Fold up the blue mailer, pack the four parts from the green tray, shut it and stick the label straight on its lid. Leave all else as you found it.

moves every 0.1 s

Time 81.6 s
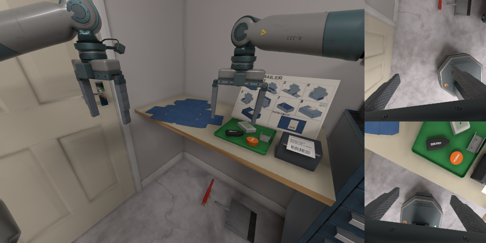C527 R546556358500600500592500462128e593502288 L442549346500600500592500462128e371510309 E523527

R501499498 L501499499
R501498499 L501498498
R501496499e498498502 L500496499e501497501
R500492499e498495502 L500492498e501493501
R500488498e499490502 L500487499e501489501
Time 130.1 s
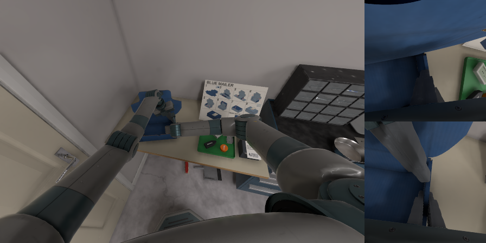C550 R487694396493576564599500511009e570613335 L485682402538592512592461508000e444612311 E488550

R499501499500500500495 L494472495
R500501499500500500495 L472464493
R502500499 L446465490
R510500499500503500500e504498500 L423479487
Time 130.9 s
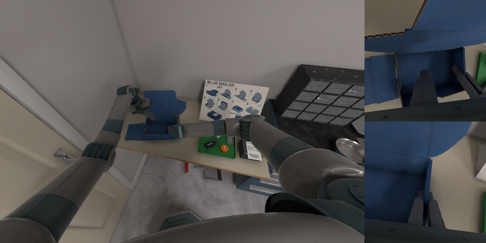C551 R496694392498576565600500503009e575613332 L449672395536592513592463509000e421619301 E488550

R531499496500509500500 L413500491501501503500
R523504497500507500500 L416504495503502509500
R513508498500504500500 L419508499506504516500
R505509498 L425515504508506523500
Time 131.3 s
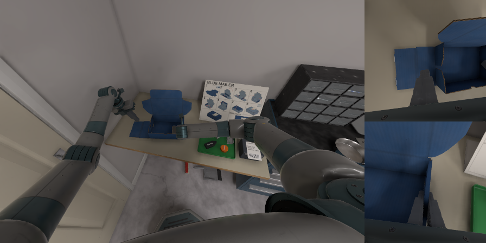C551 R502694392502576565600501497009e579614331 L422674394527595516596472505000e408618298 E488550

L431521508510507527500
L443532509510507525500
L455542508508506521500
L471552505506504515500
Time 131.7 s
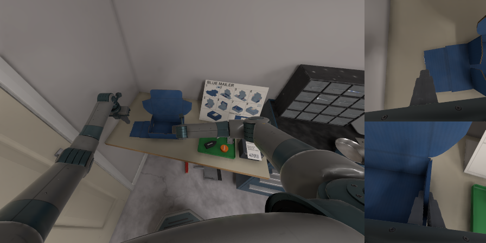C551 R502694393502576565600501496009e579614331 L404684397504597524600497497000e403619296 E488550

L484555502
L495546500
L500533500
L502518499
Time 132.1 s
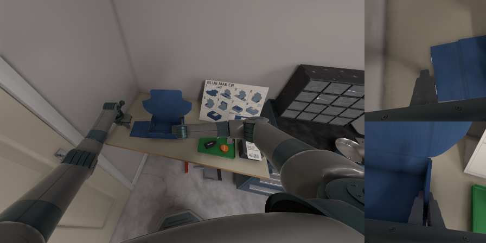C551 R502694393502576565600501496009e579614331 L401698397499597526600502495000e405621295 E488550

hold
hold
hold
L505501498
L509501497
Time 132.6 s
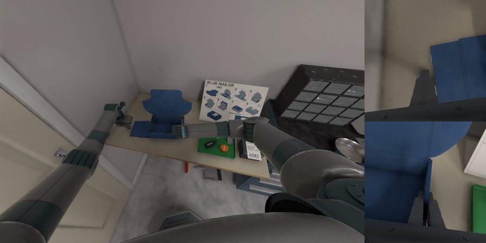C551 R502694393502576565600501496009e579614331 L401699397499597526600502496000e406621295 E488550

L511500497
L512500498
L509498499
L507495500
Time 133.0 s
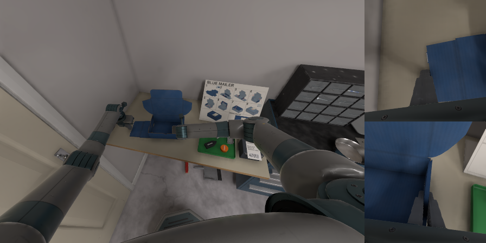C551 R502694393502576565600501496009e579614331 L404699397498597526600503496000e407622295 E488550

L505491500
L505485500
L509478499e494497500
L515471499
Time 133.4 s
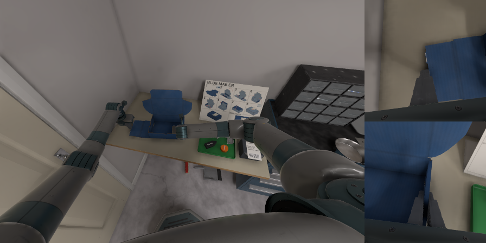C551 R502694393503576565600500496009e579614331 L405695397498597526600503496000e406622294 E488550

L523467499
L532466499
L541471498
L547478498
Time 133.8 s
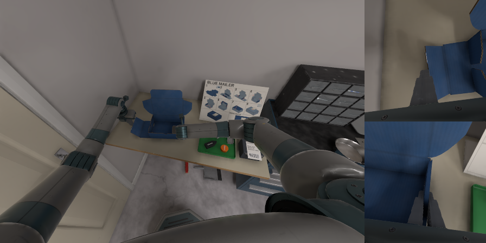C551 R502694393503576565600500496009e579614331 L412685396498597526600504496000e406622294 E488550

L551489498
L549499498
L535500498
L518497499
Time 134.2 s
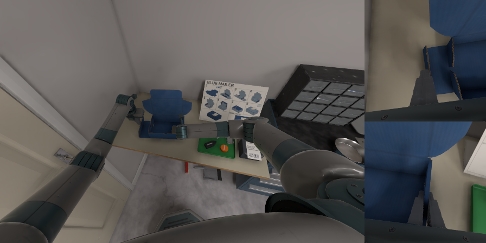C551 R502694393503576565600500496009e578614331 L426683396498597526600503496000e411624295 E488550

L485487500
L456481502
L436493503
L433515503
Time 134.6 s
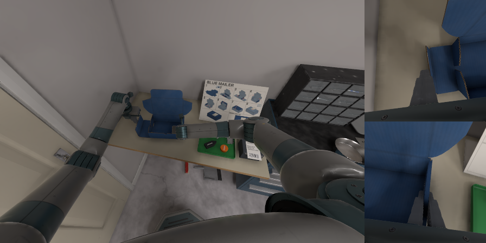C551 R502694393502576565600501496009e578614331 L417679396499597526600503496000e406622295 E488550

L451546502
L473564501
L491555499
L499533499
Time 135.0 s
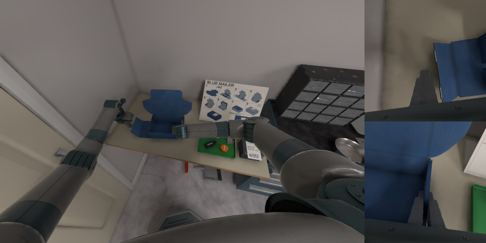C551 R502694393502576565600500496009e579614331 L405695397500597525600502496000e406621295 E488550

L501513499
hold
hold
hold
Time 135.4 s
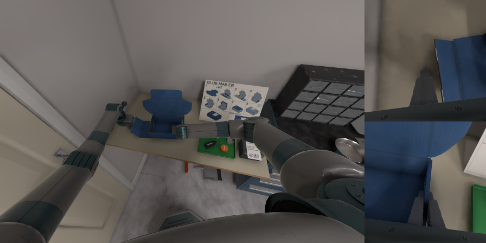C551 R502694393502576565600501496009e579614331 L405698397499597526600502496000e406622294 E488550

hold
hold
L502499499
hold
L502500499
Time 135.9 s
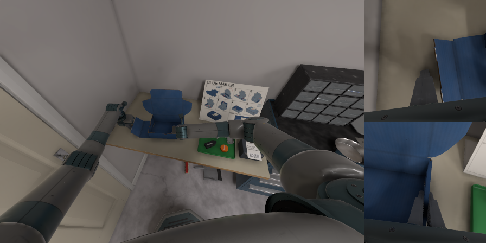C551 R502694393503576565600501496009e578614331 L405698396499597526600502496000e406622294 E488550

hold
hold
L518499499500500499500
L534497497500501497500
L546493497500501494500
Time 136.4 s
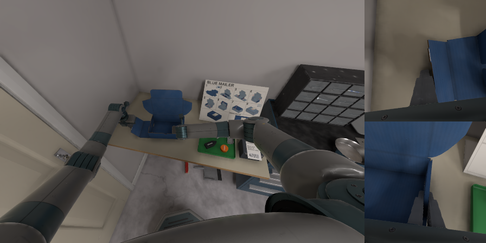C551 R502694393503576565600500496009e579614331 L410697397501596526600501495000e408623294 E488550

L548487495500500491500
L544476491501500489500
L538460490503500487510
L534453490505499486508
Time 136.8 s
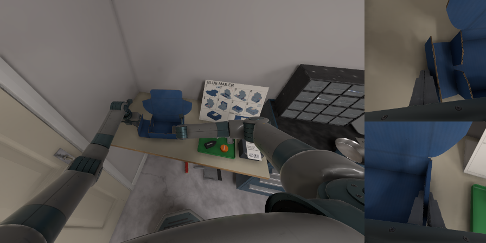C551 R502694393502576565600501496009e578614331 L423689394511595528599489495009e409627291 E488550

L536458491507499484529
L538473492507499482500
R502509498 L538486493507499481534
L538497495506498481500
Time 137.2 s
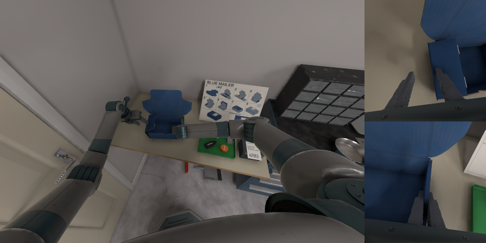C551 R502694393502576565600501496009e579614331 L434680392528589536596472496054e408632285 E488550

L537503497506498484506
L532508498504499492500
L526510499503500501494
L522513498501500511500
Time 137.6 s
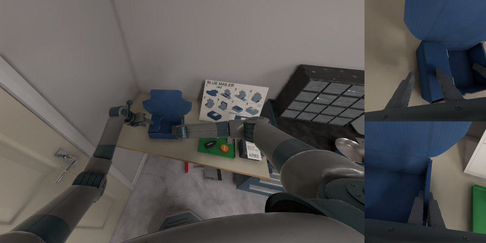C551 R502694393502576565600501496009e579614331 L443681392536584540593463495054e413637281 E488550

L518514499501500517491
L513517502501500521500
L506521506501500522494
L500525508501500522500
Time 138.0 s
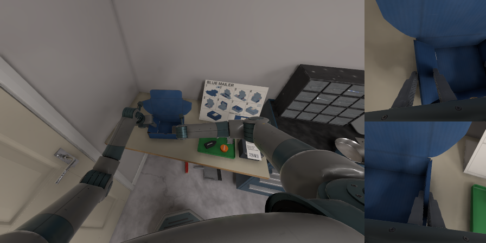C551 R502694393502576565600501496009e578614331 L447687393516590541599484495040e418638282 E488550

L497526507501500520493
L494518505501500514500
R502508497499501499523 L492509504501500508476
R502505497e497499501 L492501502
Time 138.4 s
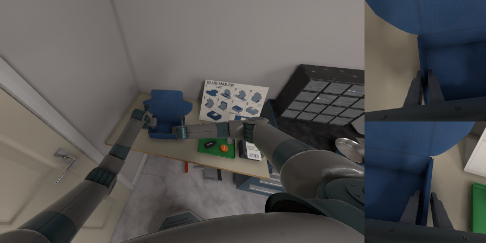C551 R503696392503576565600500496032e578614331 L445692394503591542600499495012e421637283 E488550

R499493500499500500500e499493505 L496500501501500501500
R499472498490500501500e504478514 L497500500507500500500
R500456496480501501500e507464522 L499500500514500500500e491514477
R499440495471501502500e506452528 L499500500521499500497
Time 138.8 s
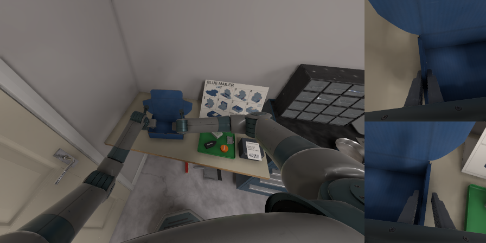C551 R503690392503581558600500495032e579610333 L445692394503588547600499495011e420639280 E488550

R495435493467500502500e498449529 L499500500522499499500
R473447494474499502500e478462524 L500500500517500499500
R449465495483499503484e454479518
R429485497488498509500e448495510 L500500499505500500500
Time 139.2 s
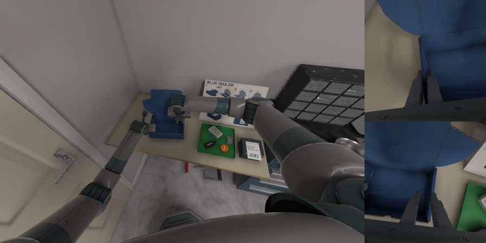C551 R494673391500595532600501495016e575597341 L444692395503577563600500495009e417644271 E488550

R422496500488497516474e453505503
R421501503487496523500e459511499
R421503505487496525500e459513496
R423502513489497522500e448509496
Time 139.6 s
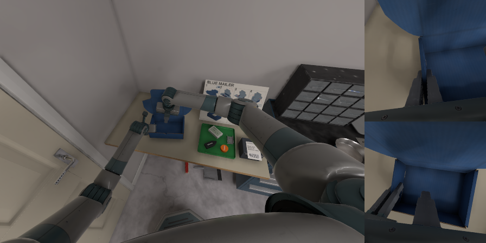C551 R469673391479596517597522497000e561599342 L445692395503577564600500495009e417644270 E488550

R425503520492498518500e436503495
R434508524495498513500
R444516524497499510500
R463522517 L500502499
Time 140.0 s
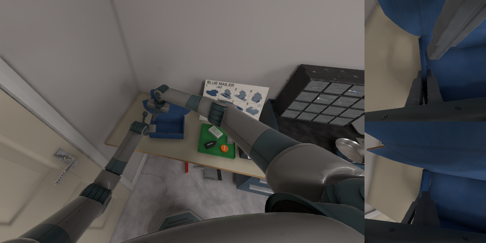C551 R449677399465593510593536497000e541599340 L445692395503577564600500495009e418645270 E488550

R480524510 L500504499
R493524504 L501506499
R499524501 L501508499
R501525501 L501510499
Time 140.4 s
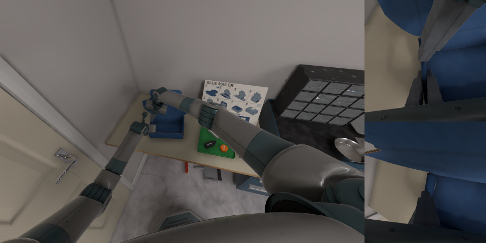C550 R445681402462592510592538497000e530600339 L444693396503576565600500495009e417645272 E488550

R501527501 L501511499
R500527501 L501511498
hold
hold
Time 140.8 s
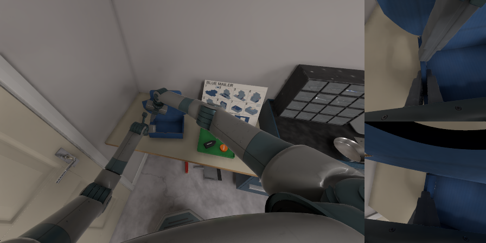C550 R444682403461592509592539497000e528601339 L444694397504576565600499495009e417645273 E488550

hold
hold
hold
hold
R503506500 L503502500499500501523
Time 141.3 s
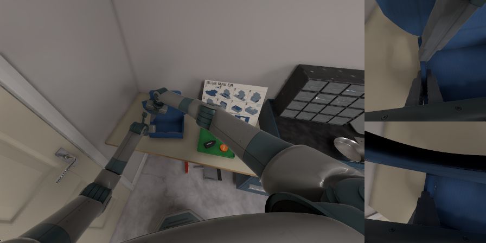C550 R444682403461592509592539497000e528601339 L444694397504576565600499495009e417645273 E488550

R510489500502501496500 L504493501
R533477496504501487500e538489515 L503478500
R558468490506501479510e550481520 L502457498
R576469479506501479500e565483518 L501443491
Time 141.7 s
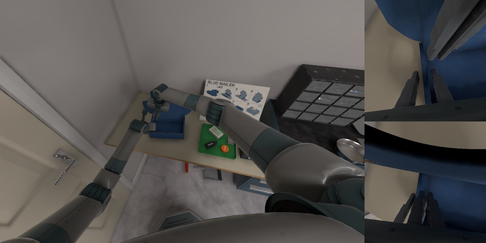C551 R453677399471595511595530498010e540598339 L446689394503577564600500495032e418644269 E488550

R584481470504501484510e574493510 L498435489
R584492467502501490500e578501502 L477440494
R582500466500501493510e579503496 L455451500499501501504
R581502466500501494500 L441460508499506503500
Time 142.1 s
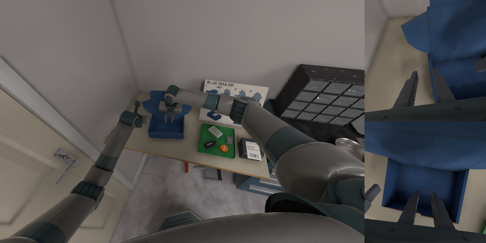C551 R480673390485598516599516497030e563597343 L437669394503577564600501494036e410641272 E488550

R580502466500501495510 L441465513498513506509
R580501464500501495500 L455470517498522511500
R581500464500501495510 L473475520497530515509
R581500464500501495500e569493479 L489479523497535518500
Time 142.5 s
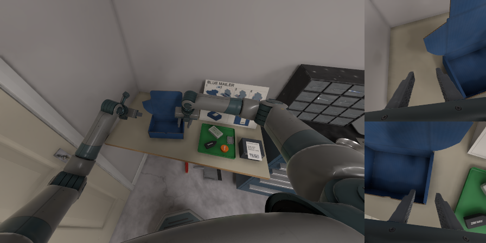C551 R505673380490598517599511496050e588597338 L424660399509579561595512471054e397631278 E488550

R582501465499501494510e567490476 L496482524496537519509
R581501465500501494500e565488474 L500485525496538519500
R581501465500501494510e564487470 L500485524496538519509
R580501464500501495500 L501486524496539519500
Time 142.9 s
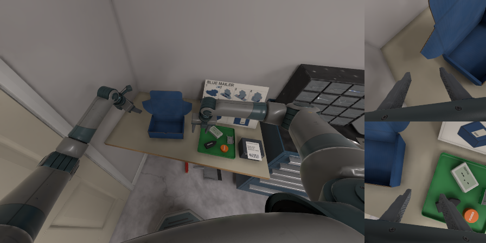C551 R530673369496598518600505495070e609594329 L424656407515584552571528435072e391617289 E488550

R579503464500502495505 L501485522496537518500
R577509466 L500488516498527513500
R575519466499501497500 L500492508499515508500
R570530469 L500497502
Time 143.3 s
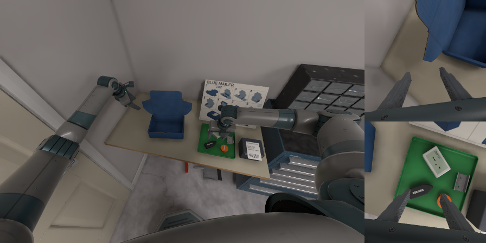C551 R554677359500598518600501494075e628590316 L424653412517588545545534417072e392606299 E488550

R564537471500500498500
R545530479
R525518487
Re503498497
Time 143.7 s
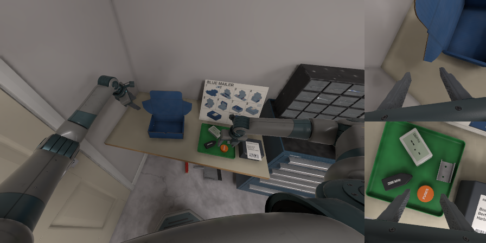C551 R568686353501598518600500494075e638589306 L424653413516588545544534417072e392605300 E488550

hold
hold
R500499499
hold
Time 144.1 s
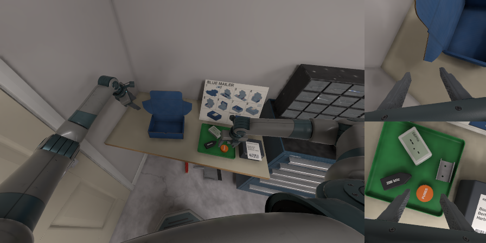C551 R569687353501598518600500494075e639588306 L424653413516588545544534417072e393605300 E488550

hold
R500498499 L499499498
R500498498 L498499497
hold
hold
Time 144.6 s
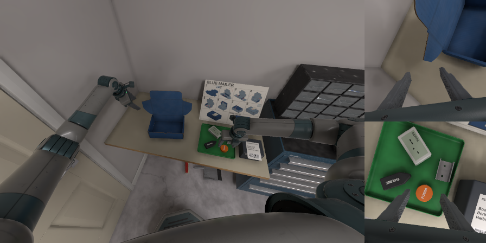C551 R569686353501598518600500494075e639588306 L424653412516588545544534417072e393606300 E488550

hold
R500499499
L499499499
hold
R499503499
R499513498
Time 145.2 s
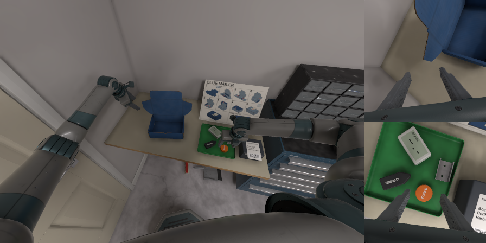C551 R569687353501598518600500494075e639588306 L424653412516588545544534417072e392605300 E488550

R499523498
R499530498
R499528498
R499518498500500500500
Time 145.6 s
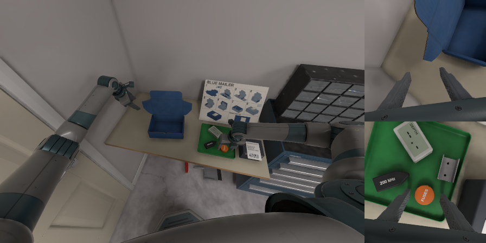C551 R569696352501598517600500494075e637592306 L424653412516588545544534417072e392605300 E488550

R499509498
hold
R499500499
hold
R500499499500500500460
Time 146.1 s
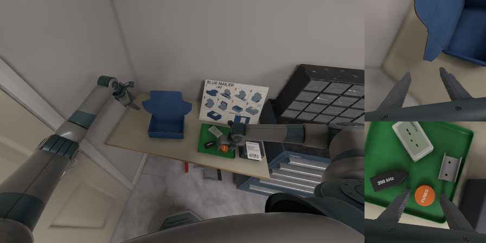C551 R569697352501598517600500494075e636593306 L424653412516588545544534417072e392605300 E488550

R500499499500500500460
R500498499500500500460
R499499499500500500490
R499499499500500500490
R499499499500500500490
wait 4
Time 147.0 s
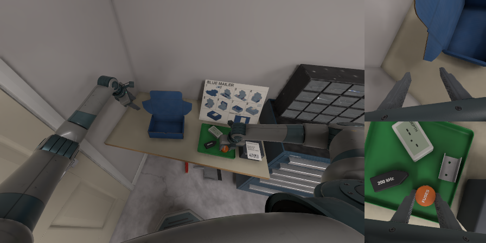C551 R569697352501599517600500494046e636593306 L424653412516588545544534417072e392605300 E488550

R498476500
R495454502e506480505
R482438510e499477515
R466437517
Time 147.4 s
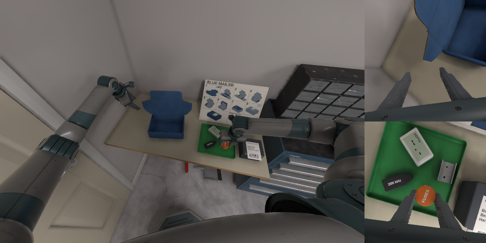C551 R567687353501598518600500494046e637589307 L424653412516588545544534417072e392605300 E488550

R449448527500499500500
R437461535
R429478539
R425490541500499499500
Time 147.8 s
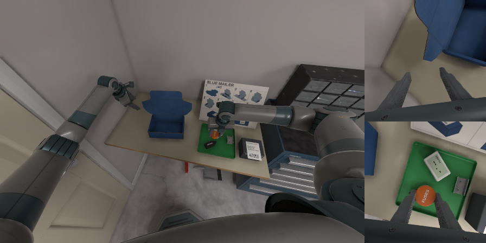C551 R550674363501599517600500494046e626589319 L424653412516588545544534417072e393605300 E488550

R424497541e427515547
R423500541e424513543
R423501541501499500500e422510538
R423502542e420509533
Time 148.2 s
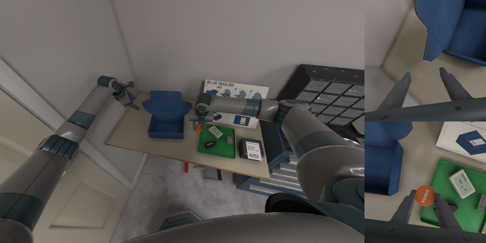C551 R523674378501599516600499495046e603594333 L424653412516588545544534417072e393606299 E488550

R423501542e417506529
R424502542e415504524
R423501542501499501500e412501519
R424502542e408499514
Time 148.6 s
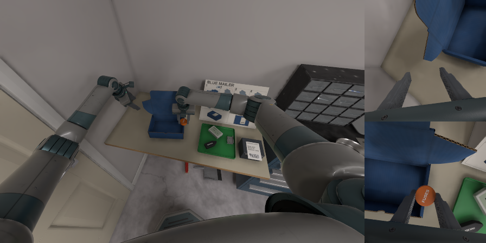C551 R499675392501599516600500496046e577595341 L424653412516588545544534417072e393606299 E488550

R425502542e404496509
R429502540502499500500
R448501529
R470499516
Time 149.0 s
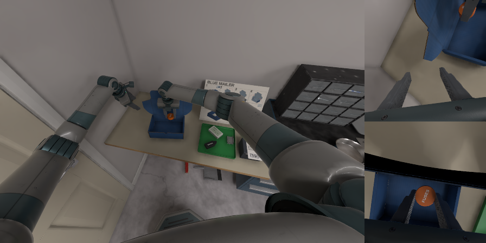C551 R479675403501599516600499497046e549593343 L424653412516588545544534417072e393606299 E488550

hold
hold
hold
hold
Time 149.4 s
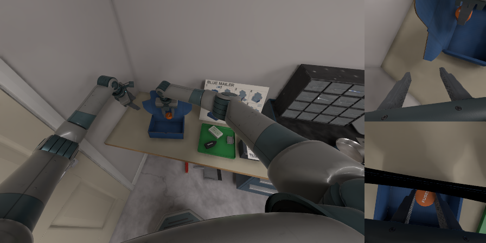C551 R477675405501598517600500497046e544593343 L424653412516588545544534417072e393606299 E488550

hold
hold
R500520498500501500500
R500539498500502500500
